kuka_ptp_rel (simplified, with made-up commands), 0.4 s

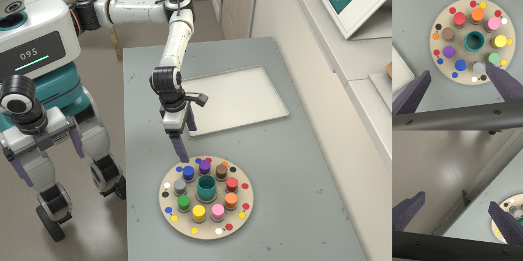R joints 116 25 -96 87 -66 97 -118, 466 -100 313, 0 0 -100, 0 100 0, 128. L joints 104 41 -99 89 -92 90 88, 550 260 207, 16 14 -98, 66 -75 0, 110. Torso joints 376. Camera 1108 -157 1123, -49 39 -78, 62 79 1

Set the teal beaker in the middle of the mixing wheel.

END
